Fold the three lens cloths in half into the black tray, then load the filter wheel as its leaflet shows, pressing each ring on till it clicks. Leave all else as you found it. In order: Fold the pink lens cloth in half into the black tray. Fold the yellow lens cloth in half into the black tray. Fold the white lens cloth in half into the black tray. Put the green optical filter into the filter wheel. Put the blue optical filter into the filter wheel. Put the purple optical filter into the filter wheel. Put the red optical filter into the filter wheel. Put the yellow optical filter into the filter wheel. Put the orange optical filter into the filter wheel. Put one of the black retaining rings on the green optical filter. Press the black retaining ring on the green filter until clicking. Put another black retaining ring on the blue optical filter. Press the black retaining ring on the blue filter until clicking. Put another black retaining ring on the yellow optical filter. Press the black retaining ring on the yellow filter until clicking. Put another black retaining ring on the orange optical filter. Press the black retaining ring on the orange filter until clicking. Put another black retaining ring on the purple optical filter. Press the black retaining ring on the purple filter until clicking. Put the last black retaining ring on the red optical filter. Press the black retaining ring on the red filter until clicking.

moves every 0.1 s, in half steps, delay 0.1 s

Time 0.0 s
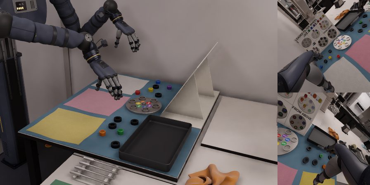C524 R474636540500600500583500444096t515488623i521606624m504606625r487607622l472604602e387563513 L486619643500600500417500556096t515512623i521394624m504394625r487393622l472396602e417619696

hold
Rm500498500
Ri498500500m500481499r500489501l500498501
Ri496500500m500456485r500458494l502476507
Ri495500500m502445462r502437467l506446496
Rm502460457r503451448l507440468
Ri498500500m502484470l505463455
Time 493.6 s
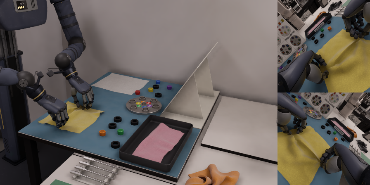C524 R423666531501599511600500492000t515541622i521554624m504556624r487552621l473554609e322597516 L439668571500600500414500551020t516466622i520437625m504424625r488434622l472432609e420623665

Lt500504501i500499500m500504500l500501500
Lt500504501r500502500l500502500
hold
Lt500503501i500499500
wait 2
Lt500498500i500501500m500505500
Lt500493499i500503500m500506500
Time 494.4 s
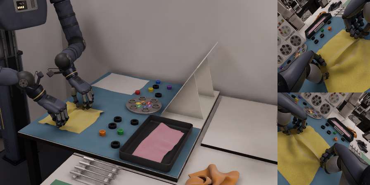C524 R423666531501599511600500492000t515541622i521554624m504556624r487552621l473554609e322597516 L439668571500600500414500551026t515471624i521436625m504425625r488436622l472434609e420623665

Lt501491497i500504499
L496506505t501493498i500504499m500507499
Lt500496499r500501500l500501500
L496508505
Li500501500m500504500l500501500
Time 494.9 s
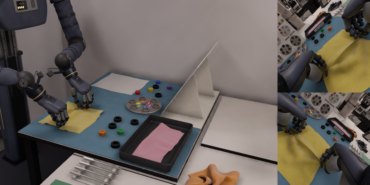C524 R423666531501599511600500492000t515541622i521554624m504556624r487552621l473554609e322597516 L438668571500600500414499551012t516462622i520441624m504429625r488438622l472436609e420623665

Lt500499500i500501500m500504500r500501500l500501500
hold
Lt500498500i500501500m500505500r500501500l500501500
Li500501500r500501500
Li500502500r500501500l500501500
Lt500498499m500505499r500502500l500502500
Li500502500m500506499
hold
L497506503
Lr500501500
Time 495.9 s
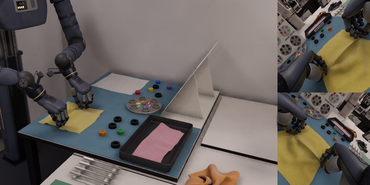C524 R423667531501599511600500492000t515541622i521554624m504556624r487552621l473554609e322597516 L438669571499600500414499551005t516458621i520444624m504432624r488440622l472438609e420623665

Ll500501500
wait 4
L497504503
hold
Li500501500
L497502503m500503500
Lt500499500
hold
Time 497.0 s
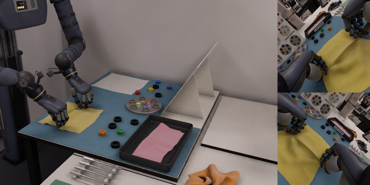C524 R423667531501599511600500492000t515541622i521554624m504556624r487552621l473554609e322597516 L438669571499600501414499551004t516458621i520445624m504434624r488441622l472439609e420623665

Lr500501500l500501500
Li500501500m500502500
Lt500499500
hold
L499500502m500503500r500501500
Lt500498500i500502500l500501500
hold
Li500502499m500502499r500501500l500501500
Lt500497500i500503499m500503500r500502500l501502500
Lt500497499
Lm500502500
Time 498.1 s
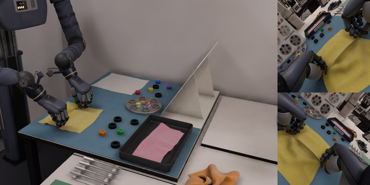C524 R423666531501599511600500492000t515541622i521554624m504556624r487552621l473554609e322597516 L438668571499600501414498551000t516457622i521446624m504438625r488445622l473443609e420623665

Lt500497499i500504499m500502499r500501500l500501500
hold
Lr500501500
Lm500501500l500501500
Lt501496499
Lm500501500
Lr500501500
L500498500i500504499
L500496500m500501500
L502494501l500501500
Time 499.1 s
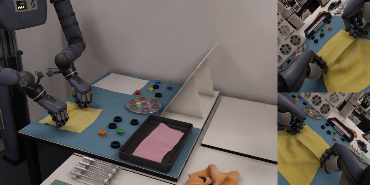C524 R423667531501599511600500492000t515541622i521554624m504556624r487552621l473554609e322597516 L438668571499600501414498551000t516456622i521446625m504440624r488447622l473444609e420623665

L502494501t500496499i499505498m500501500
L500494500r500501500
L500492500m500501500
L500490500t501495498
L500492500t500501502i500503501m500503501r500505500l500505500
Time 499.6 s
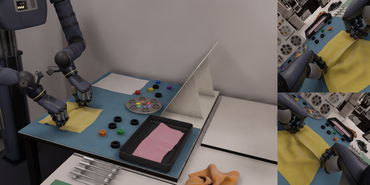C524 R423667531501599511600500492000t515541622i521554624m504556624r487552621l473554609e322597516 L438666572499600501414498551000t515456622i520446625m504442624r488447622l472445609e420623665

hold
Lt500500502i500506499m500503501r500505500l500505500
Li500504498r500498500l500500501
L500498500t500511499i500489499m500493500r500487501l500487500
L500494500498500499500t501515499i500481500m500488499r499478500l499478500
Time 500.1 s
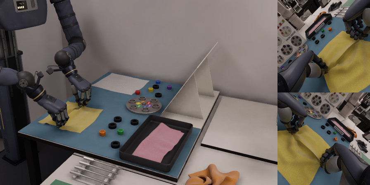C524 R423667531501599511600500492000t515541622i521554624m504556624r487552621l473554609e322597516 L438665571499600501414498551006t515463625i521443625m504441625r487444622l472443610e420623665

L500490500t500526500i500475501m500479500r500476500l500476500
L499490502t500520500i500481500m500483500r500479499l501481500
L500492500m500488500l501488499
L500492500
hold
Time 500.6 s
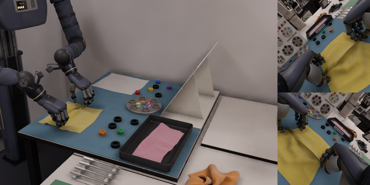C524 R423667531501599511600500492000t515541622i521554624m504556624r487552621l473554609e322597516 L438663571499600500414499551050t515486625i521420625m504421625r487419622l472418609e420623665

Ll500499500
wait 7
L499500502
L497500503500498500500
L496500505
L493500505501496498500
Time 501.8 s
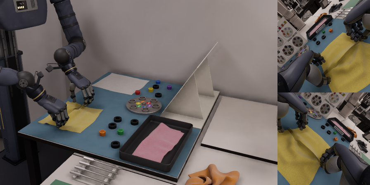C524 R423667531501599511600500492000t515541622i521554624m504556624r487552621l473554609e322597516 L438663572499600500414499550052t515487624i521420625m504420625r487419621l472417609e420623665

L495500506501496498500
L492502506500496500500
L493504508500494500500
L492504506501494498500
L493504505501494498500
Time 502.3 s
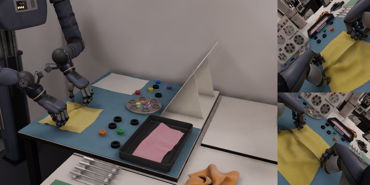C524 R423667531501599511600500492000t515541622i521554624m504556624r487552621l473554609e322597516 L436664573500600501411500547052t515487624i521420625m504420625r487419621l472417609e418624666

L495508503
L497512503502498501500
L499512502
L500510500
L498508499
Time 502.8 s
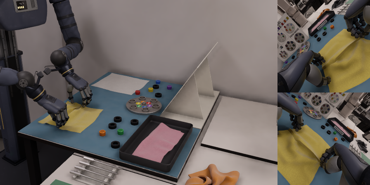C524 R423667531501599511600500492000t515541622i521554624m504556624r487552621l473554609e322597516 L435666574500600502410499544052t515487624i521420625m504420625r487419621l472417609e417624665

L498506499
L499506502
hold
hold
hold
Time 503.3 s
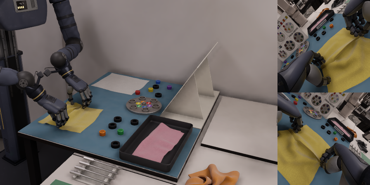C524 R423667531501599511600500492000t515541622i521554624m504556624r487552621l473554609e322597516 L435668574500600502410499544052t515487624i521420625m504420625r487419621l472417609e416624666

hold
L500502500
L500504500
L500504500
L500504500
L500506500
hold
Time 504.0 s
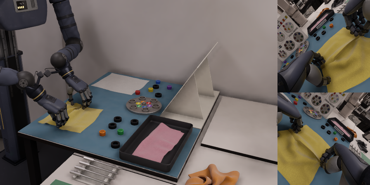C524 R423666531501599511600500492000t515541622i521554624m504556624r487552621l473554609e322597516 L435668574500600502410499544051t515487624i521420625m504420625r487419621l472417609e416624666

hold
L500504500i501499500
Lm500499501
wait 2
Lt500508500i500490500m500490500r500492500l500492500
Lt500517500i500479500m500478500r500485500l500485497
L500504500500500500500t500523499i501468496m501468498r500481500l500482493
Lt500518498i501471493m501468496r500482500l500487494
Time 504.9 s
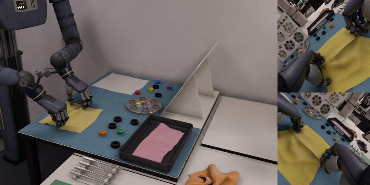C524 R423666531501599511600500492000t515541622i521554624m504556624r487552621l473554609e322597516 L435668574500600501410500544077t515499625i521406626m504408625r487408622l472406607e416624666

L503502500i500491497m501475495
Li499503502m500492499
L500502500i499507504m499508503
Lm499513504
hold
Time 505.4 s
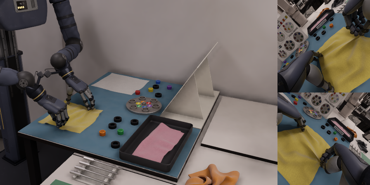C524 R423666531501599511600500492000t515541622i521554624m504556624r487552621l473554609e322597516 L435669574500600502410500544096t515512623i521392623m504385623r487393622l472396603e416624666

L499502502m500508501
L499504502m500508501
hold
Lm500507502
Li500498499m500507502
Lm500507502
L497506503
Lm500507501
L497504503m500508502
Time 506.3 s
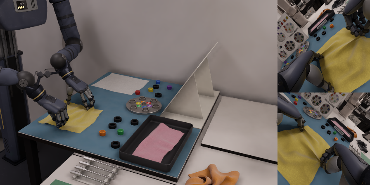C524 R423667531501599511600500492000t515541622i521554624m504556624r487552621l473554609e322597516 L435669574502600501410501544096t515512623i521397625m504393625r487393622l472396603e416624666

hold
hold
L497506503
Li500497499m501508501
hold
L496504502
L496504502
hold
Lm500507501
hold
hold
Lm500506501
hold
hold
hold
hold
hold
hold
Lm500505501
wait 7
Lm500505501
hold
hold
Lm500504501
hold
hold
L499506502
hold
L499504502
hold
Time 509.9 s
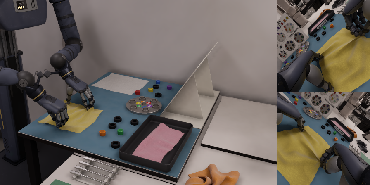C524 R423667531501599511600500492000t515541622i521554624m504556624r487552621l473554609e322597516 L435669574501600501410501544096t515512623i521396625m504394625r487393622l472396603e416624666

hold
hold
hold
hold
hold
hold
hold
hold
hold
hold
Lm500503500
hold
hold
Lm500503501
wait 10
Lm500504501
hold
hold
hold
hold
hold
hold
hold
Lm500503501
Lm500503502
hold
hold
hold
hold
Lm500503500
hold
hold
hold
hold
Lm500503500
hold
hold
hold
hold
hold
hold
hold
Lm500503501
hold
hold
hold
hold
hold
Lm501503501
hold
hold
hold
L499502502m500503501
L499500502
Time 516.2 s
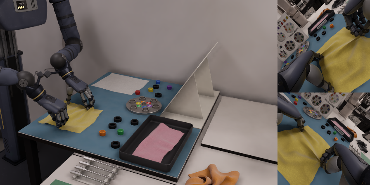C524 R423666531501599511600500492000t515541622i521554624m504556624r487552621l473554609e322597516 L435668574501600501410501544096t515512623i521396625m504394625r487393622l472396603e416624666

L499496502
L499490502m500503501
L500486500
L500484500m500498499
L500484500
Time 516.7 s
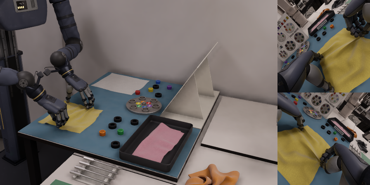C524 R423666531501599511600500492000t515541622i521554624m504556624r487552621l473554609e322597516 L435666574500600502410500544096t515512623i521396625m504396626r487393622l472396603e416624666

L501486498
L501492498
hold
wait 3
Lt500487501i500508500m500509500r500508500l500507503
L500498500t500483501i500512500m500512500r500512500l500509505
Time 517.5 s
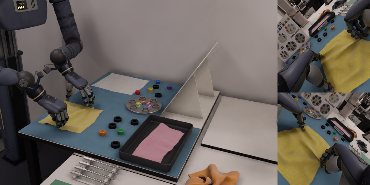C524 R423667531501599511600500492000t515541622i521554624m504556624r487552621l473554609e322597516 L435664574500600502410500544096t515509624i521398625m504396625r487395622l472399604e416624665

Lt500485501i500512500m500512500r500511500l500510505
L503496500t500487500i500512500m500512500r500511500l500511503
L503496500500502500500t500486500i500513500m500512500r500511500l501511502
L503496500t500487500i500512500m500512500r500511500l500511500
L503496497502502501500t500489500i500512500m500512500r500511500
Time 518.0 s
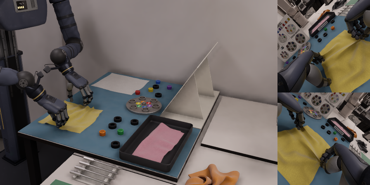C524 R423667531501599511600500492000t515541622i521554624m504556624r487552621l473554609e322597516 L435663574500600502411500545055t515486624i521418625m504415625r487413622l473418611e417624665

L503496497t500498500i500505500m500511500r500512500l499503498
L503496497t500499500i500505500m500505500r500505500
L504496498500502500500t500498500m500504500r500505500l500504500
L505496497m499500500r500503500
L505498497500502500500t500498500m500502500
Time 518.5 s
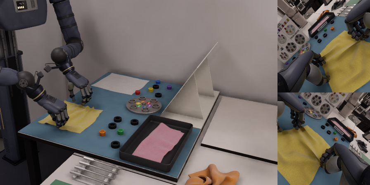C524 R423667531501599511600500492000t515541622i521554624m504556624r487552621l473554609e322597516 L436662573500600502411499546037t515480624i521428625m504427625r487426622l472424609e418624664

L505498497500502500500t500498500i500502500m500501500
L505498497500504500500t501493499i500504500m500503500
L504500498t500499500i501500500m500501500
L504500498500502500500
L505500497500502500500i500498500m500499500
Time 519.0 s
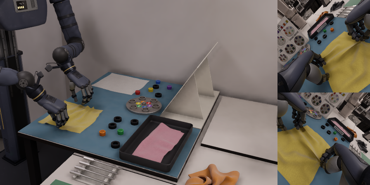C524 R423667531501599511600500492000t515541622i521554624m504556624r487552621l473554609e322597516 L437662572500600502412499548031t515475624i521430625m504430625r487427622l472426609e419623664

L505498497t500502500
L504500498500502500500
L503500497
hold
L501500498
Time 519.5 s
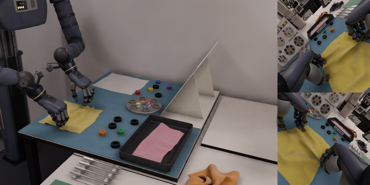C524 R423667531501599511600500492000t515541622i521554624m504556624r487552621l473554609e322597516 L439662572500600503413499549034t515478624i521429625m504429625r487427622l472426609e420623664

L503500500
L503500500500502500500
hold
hold
L500500500
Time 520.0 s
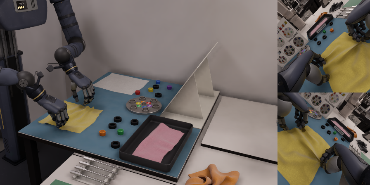C524 R423667531501599511600500492000t515541622i521554624m504556624r487552621l473554609e322597516 L439662571500600502414499550034t515478624i521429625m504429625r487427622l472426609e420623664

L500502500
L500504500
L500506500500498500500
L502508501
L502510501
L502512501500498500500
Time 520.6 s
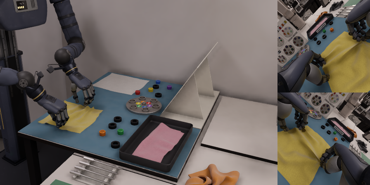C524 R423667531501599511600500492000t515541622i521554624m504556624r487552621l473554609e322597516 L440664572500600503413499549034t515478624i521429625m504429625r487427622l472426609e419623664

L500512500
L500510500
L500510500
L500510500
L500508500
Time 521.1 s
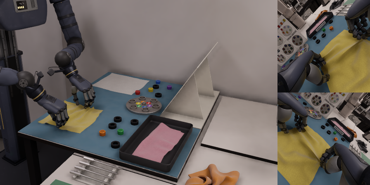C524 R423667531501599511600500492000t515541622i521554624m504556624r487552621l473554609e322597516 L440667572500600503413499549034t515478624i521429625m504429625r487427622l472426609e419623664

L500504500
L500502500
L500502500
hold
hold
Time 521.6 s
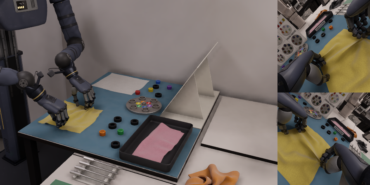C524 R423667531501599511600500492000t515541622i521554624m504556624r487552621l473554609e322597516 L440668572500600503413499549034t515478624i521429625m504429625r487427622l472426609e419623664

hold
L500500500
L500504500
L500508500
L500508500
L499510502
L499510502
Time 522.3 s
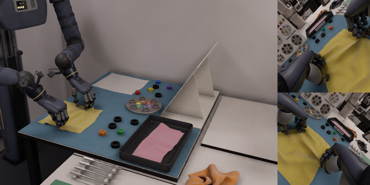C524 R423666531501599511600500492000t515541622i521554624m504556624r487552621l473554609e322597516 L440668571500600502413499549034t515478624i521430625m504429625r487427622l472426609e418624664

Li501498500
hold
Li501498501m500499501
hold
Lm500498501
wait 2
L499510502500500503500i501497500
L499508502i501497500
L499508502500500503500i501497501
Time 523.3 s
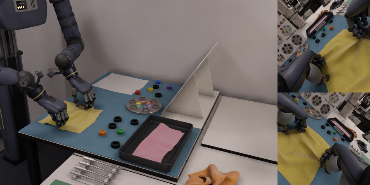C524 R423666531501599511600500492000t515541622i521554624m504556624r487552621l473554609e322597516 L440668571500600501413500549034t515478624i521429625m504429625r487427622l472426609e418624664

hold
Li500497501
hold
Lm499498500
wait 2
Lt500496500i500505500m500504500r500506500l500505500
Lm501505500
Lt500496500i500506500m501505500r500506500l500505500
Lt500496500i500506500m500505500r500505500l500505500
